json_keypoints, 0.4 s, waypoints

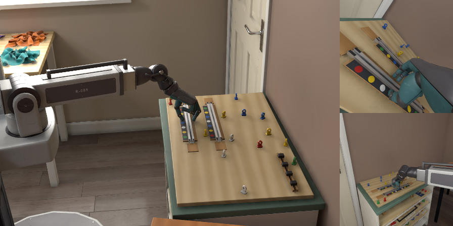R 665 13 817, -2 -16 -99, 96 -26 2, 32, tips 15 25 121, 24 73 123, 6 70 123, -8 29 71, -17 30 62. Base. Camera 150 -1560 1793, 23 84 -50, 96 -29 -3
{"arm": {"points": [667.7, 31.5, 935.7, 640.4, 19.6, 816.6, 690.4, 6.0, 817.8], "thumb": [14.5, 24.6, 121.3], "index": [23.7, 72.7, 122.8], "middle": [6.1, 70.0, 122.6], "ring": [-8.1, 29.3, 70.7], "little": [-17.3, 30.0, 62.3]}, "base": [0.0, 0.0, 0.000]}

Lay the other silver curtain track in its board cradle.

{"arm": {"points": [666.8, 31.2, 940.0, 637.0, 19.9, 820.8, 691.9, 5.0, 822.1], "thumb": [15.3, 19.9, 122.1], "index": [23.7, 71.5, 122.4], "middle": [5.8, 70.1, 122.4], "ring": [-8.6, 31.0, 75.9], "little": [-17.1, 31.5, 66.2]}}
